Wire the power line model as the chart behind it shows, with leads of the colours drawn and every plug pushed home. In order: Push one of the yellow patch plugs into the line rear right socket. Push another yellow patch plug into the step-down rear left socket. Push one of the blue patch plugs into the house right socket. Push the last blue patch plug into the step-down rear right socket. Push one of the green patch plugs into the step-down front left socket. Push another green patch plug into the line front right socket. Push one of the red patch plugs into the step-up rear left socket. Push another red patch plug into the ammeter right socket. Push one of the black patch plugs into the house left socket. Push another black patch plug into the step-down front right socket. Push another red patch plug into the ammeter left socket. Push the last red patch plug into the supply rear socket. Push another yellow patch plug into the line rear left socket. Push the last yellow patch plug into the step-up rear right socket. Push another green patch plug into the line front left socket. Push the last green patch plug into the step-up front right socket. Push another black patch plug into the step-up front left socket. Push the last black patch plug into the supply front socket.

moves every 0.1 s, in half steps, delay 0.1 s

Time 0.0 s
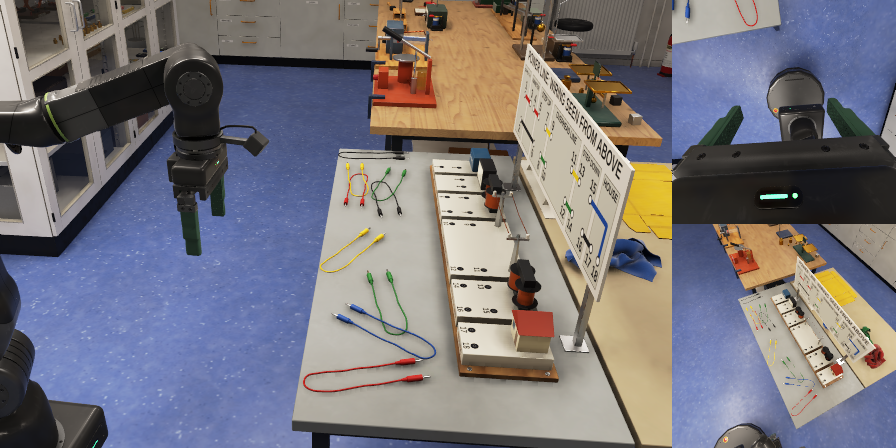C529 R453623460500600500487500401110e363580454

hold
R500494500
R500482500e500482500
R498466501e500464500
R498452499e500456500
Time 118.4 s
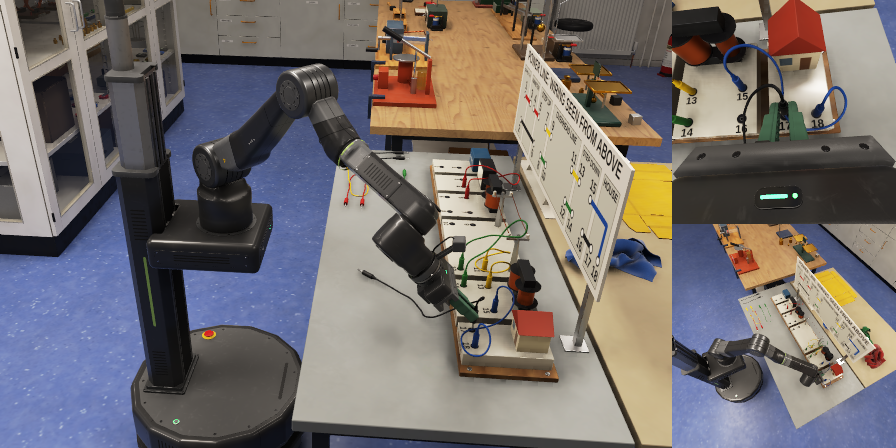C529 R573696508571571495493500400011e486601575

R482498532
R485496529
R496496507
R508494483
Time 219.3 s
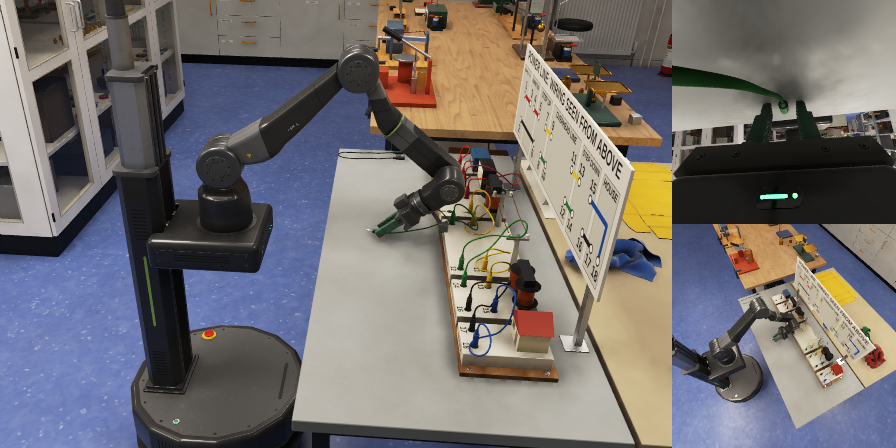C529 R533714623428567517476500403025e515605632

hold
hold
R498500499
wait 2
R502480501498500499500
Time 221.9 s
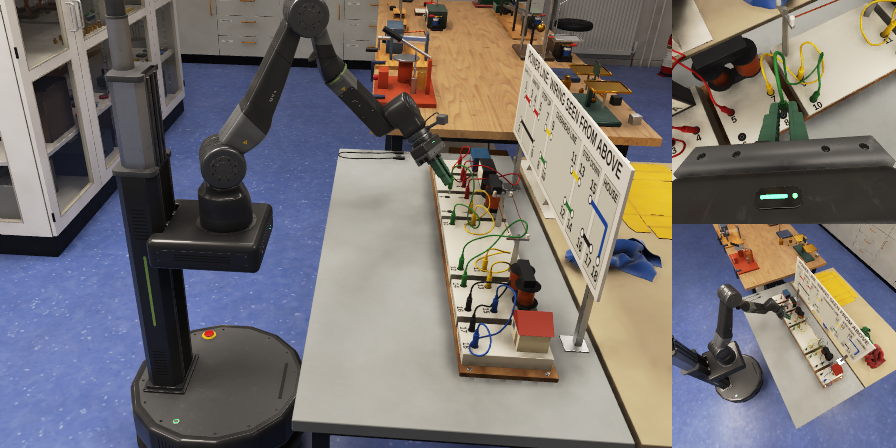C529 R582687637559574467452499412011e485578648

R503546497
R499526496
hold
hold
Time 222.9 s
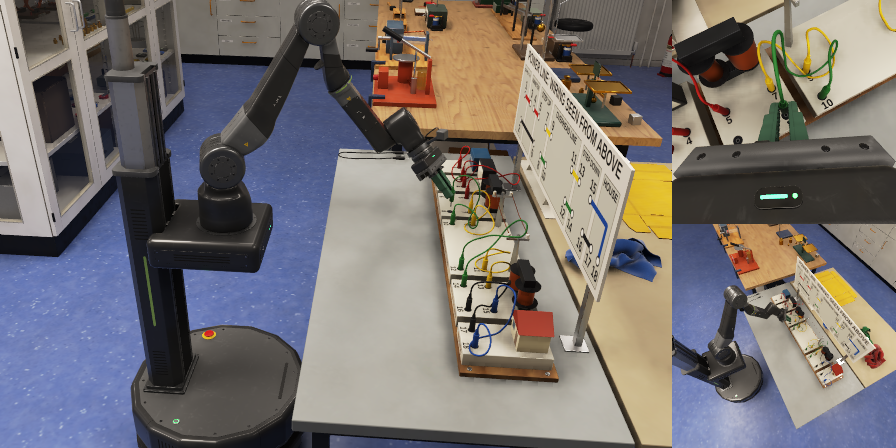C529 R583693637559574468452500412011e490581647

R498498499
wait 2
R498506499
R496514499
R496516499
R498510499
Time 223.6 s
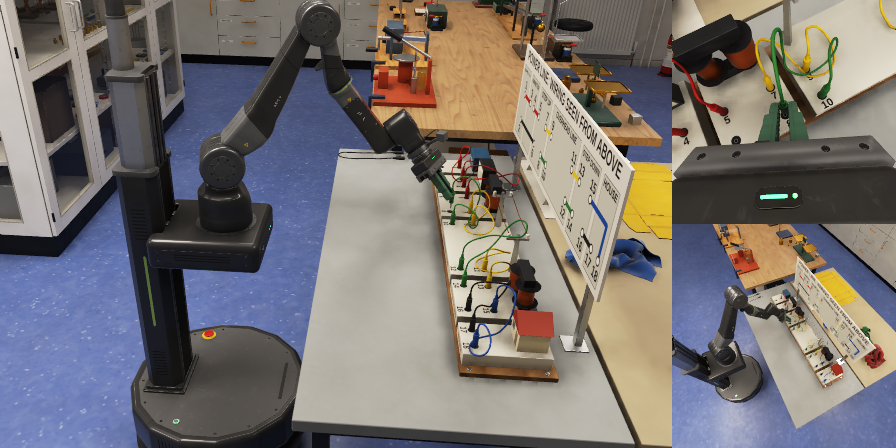C529 R583695637559574468452500412011e491582646

R498508499
R498508501
R498508501
R498508499501500502500
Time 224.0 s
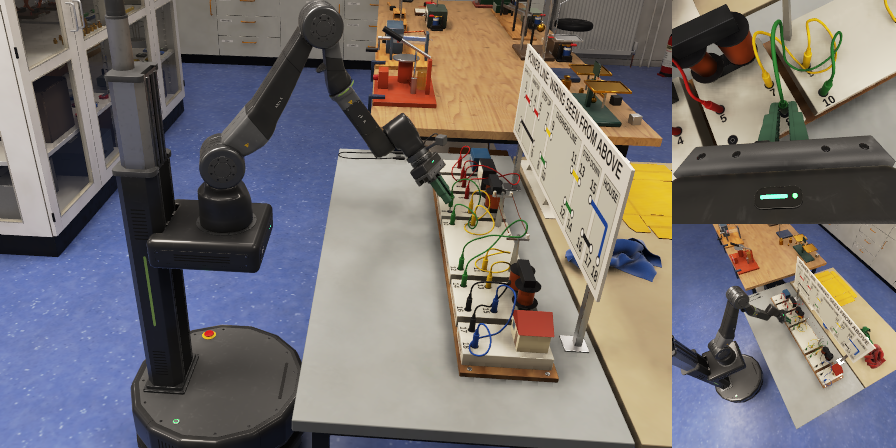C529 R582697637559574468452500412011e493583646

R498510499
R498514499501500502500
R498518499
R498520499501500504500
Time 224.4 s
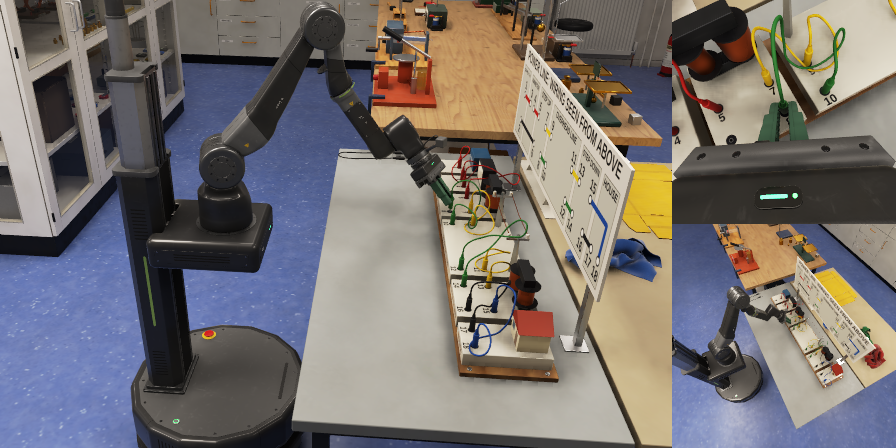C529 R583699637559574468453500412011e494584646

R498522499
R498526499
R498524499
hold
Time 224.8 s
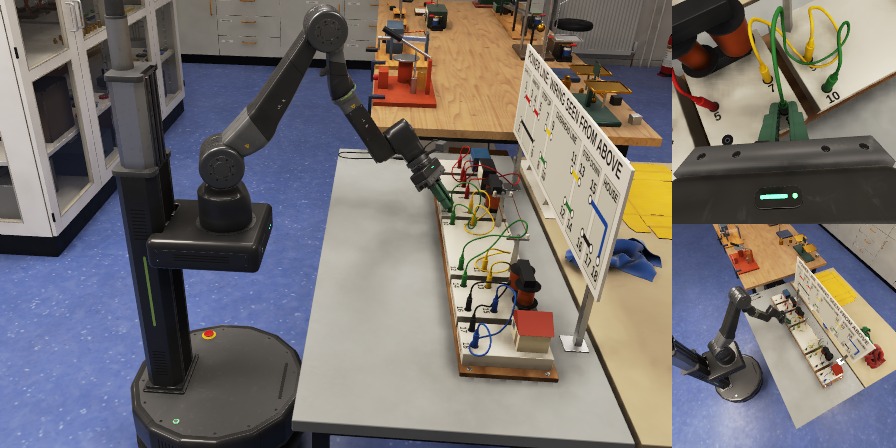C529 R583701637559574468452500412011e495585646

hold
R498508499
R498500499503500503519
R498498499
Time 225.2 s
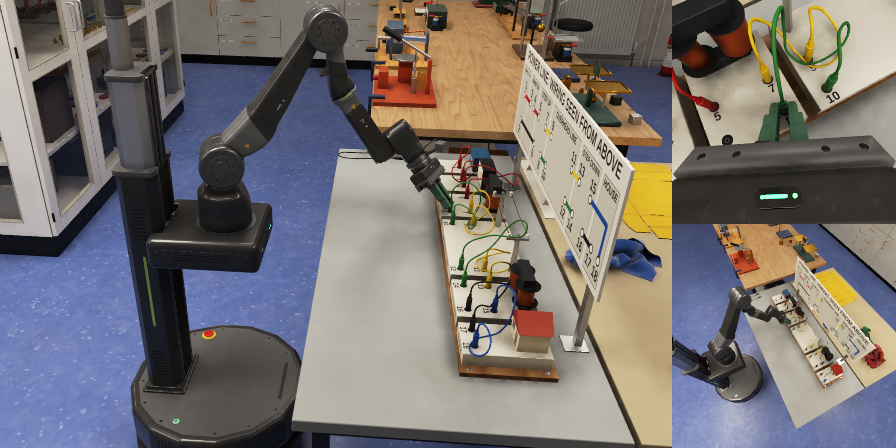C529 R583701637559574468452500412011e495585646

hold
R498498499501500502500
R496494499
R490478503
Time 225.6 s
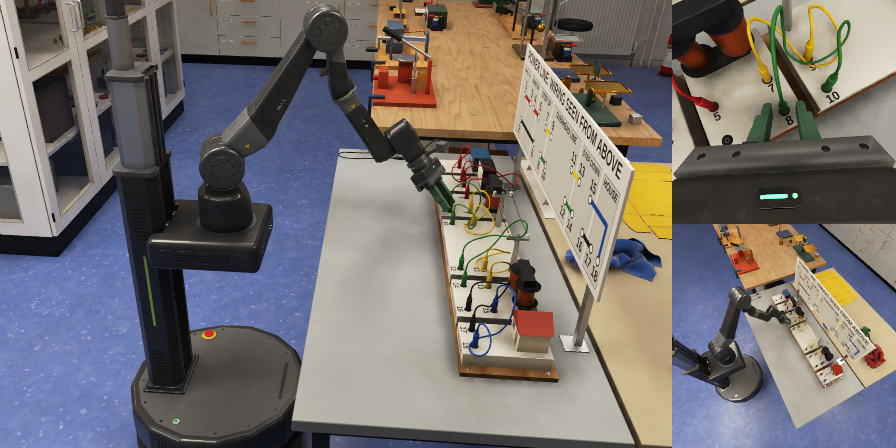C529 R583701637558575469453500412030e495585646

R482458509
R474434518492488500500
R471416529482474501500
R474406541473462501500
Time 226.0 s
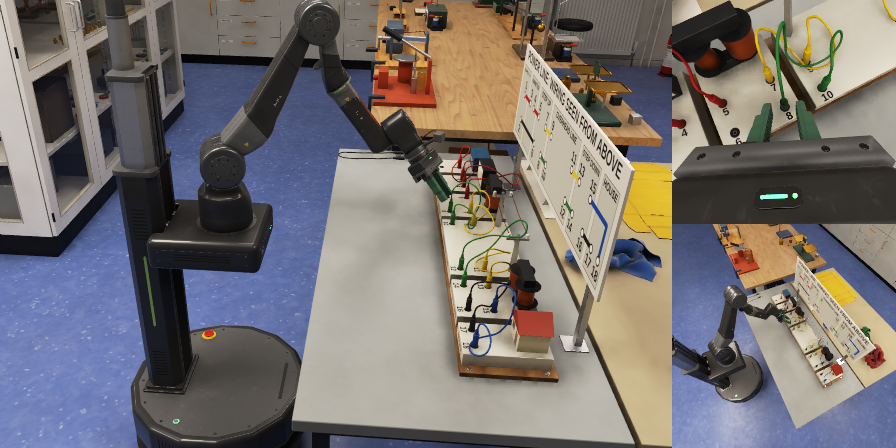C529 R579691640560574469458496409030e484577648

R478406554469456501500
R484406559465452500500
R487406562464452498500
R485408565463454496500
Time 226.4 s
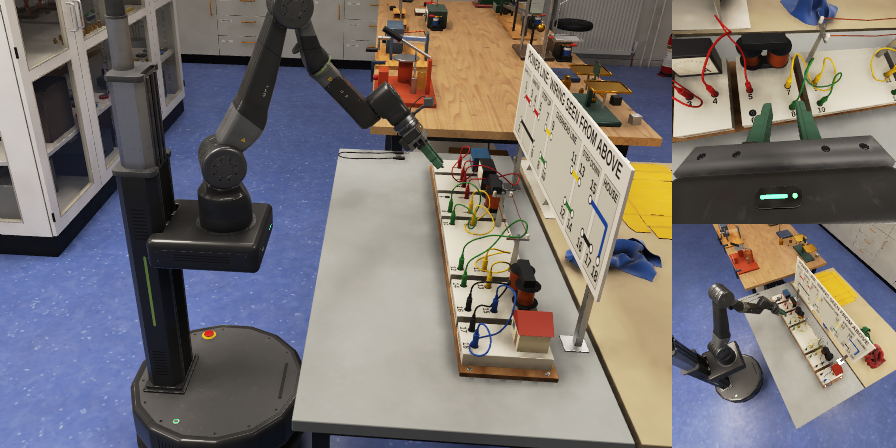C529 R575673650568568473485477404030e471571649

R484412569463454496500
R484422575462454496500
R486432581462454498500
R485444587462454498500
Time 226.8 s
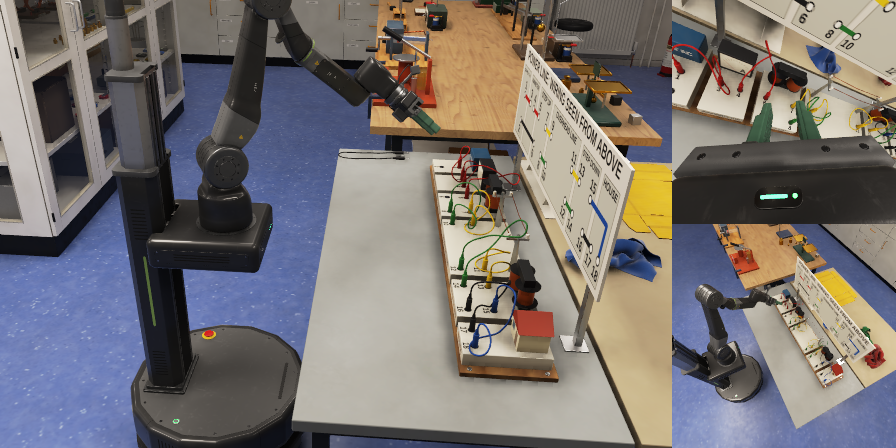C529 R572655665577560480516451414030e459566649

R484456590460454499500
R483470592460456499500
R483480594460456499500
R484492596458456499500
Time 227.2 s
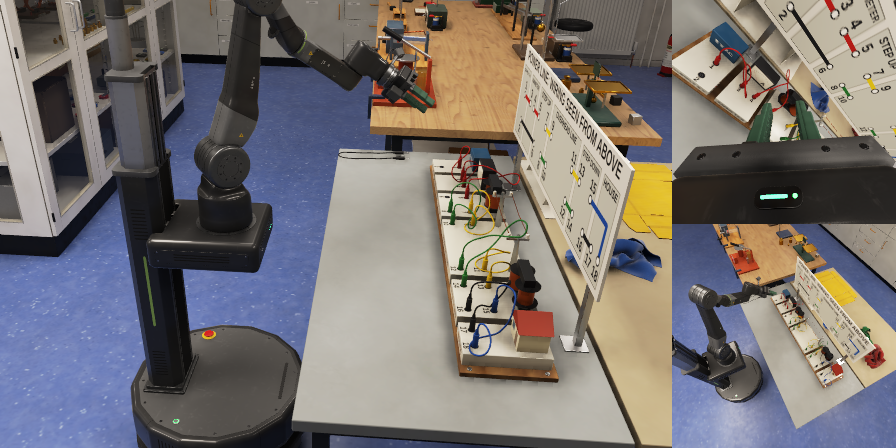C529 R569645684583556490540430442030e454565651

R484500596456458500500
R484504596456458500500
R483510594458458499500
R485516592458460499500
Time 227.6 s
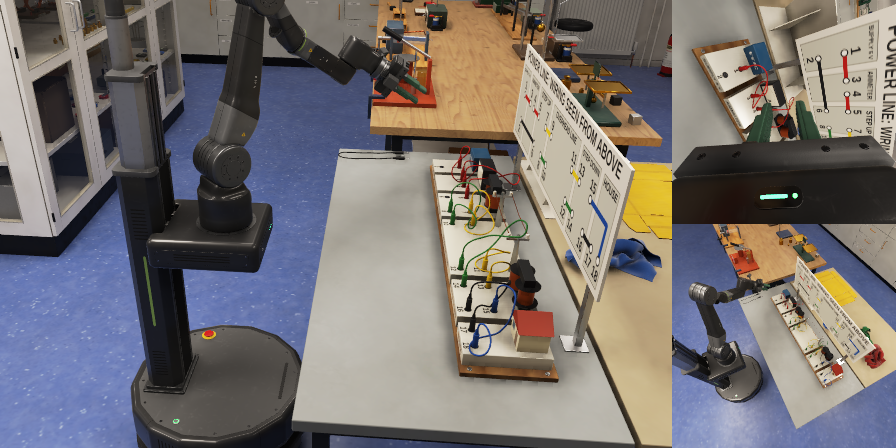C529 R566645705584554499553417482030e455567658

R486526589456460500500
R487536585454462501500
R487544579454462501500
R487556570452464501500
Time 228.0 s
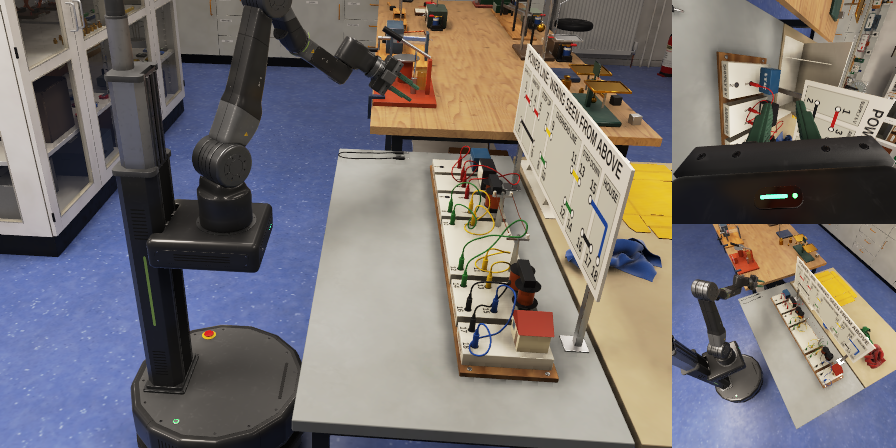C529 R563651724583555505552419525030e459571668

R490564559452464501500
R491572550451466504500
R494578543451466504500
R493584535451466504500
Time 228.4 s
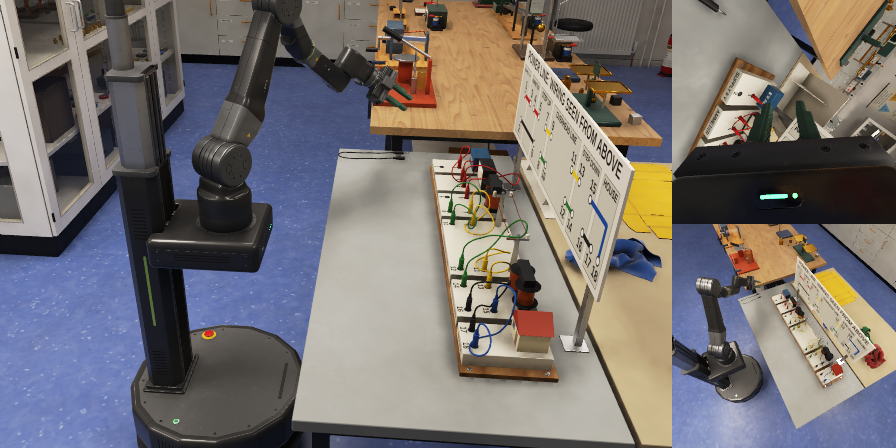C529 R561664738581559506542436564030e464577679

R495586526451468504500
R496586524451468504500
R496586524452466505500
R495582520456468506500
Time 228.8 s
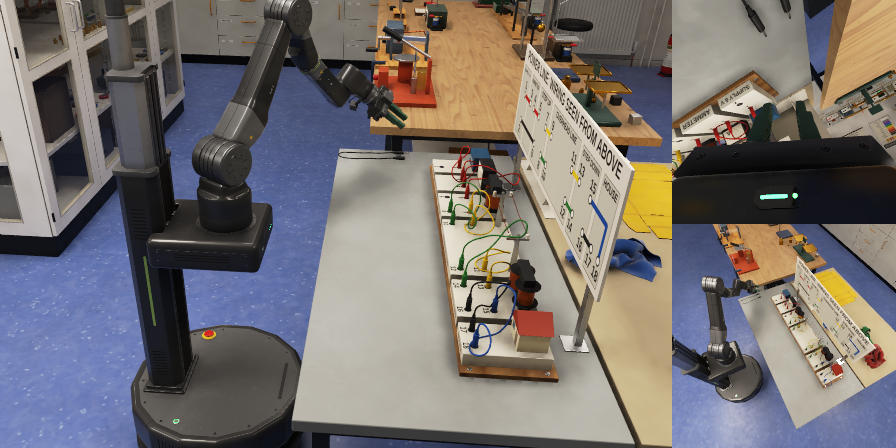C529 R560685746577564502521470593030e472589693

R497572518460472505500
R496556514470478502500
R497540511480484502500
R497520505490490501500
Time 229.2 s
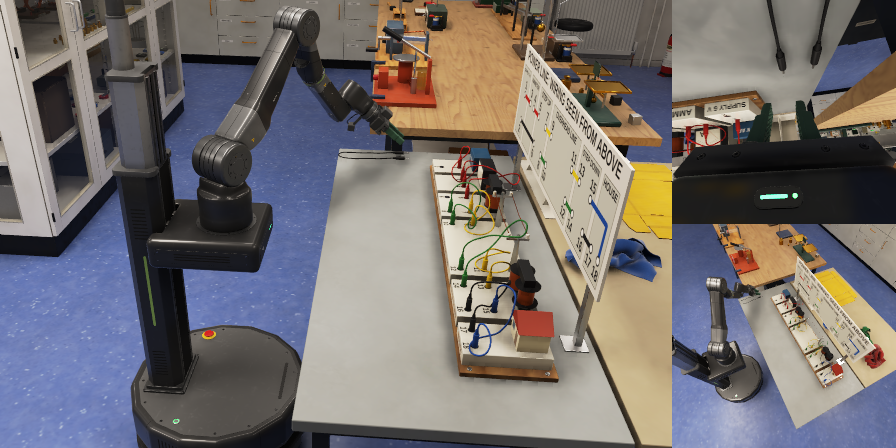C529 R560700750575566499503497600030e475597701

hold
hold
R497522497500502500500
R497544497
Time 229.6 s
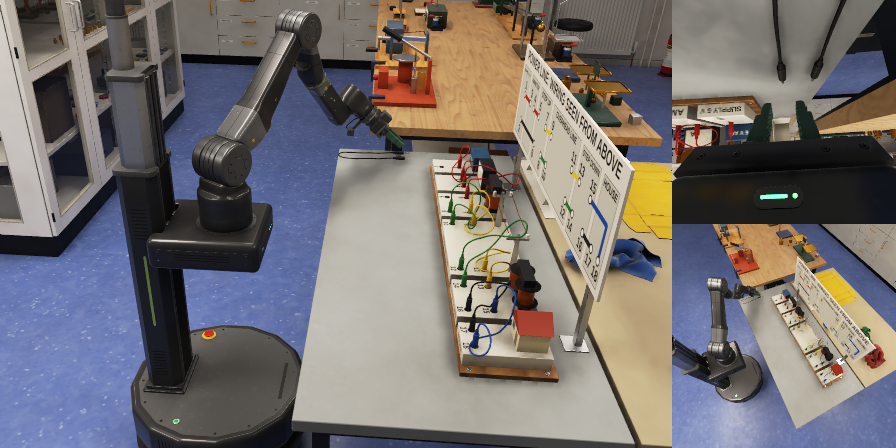C529 R560702750575567500501500600030e476599702

R498552499500502500500
R498542499
R498528499
R498518499
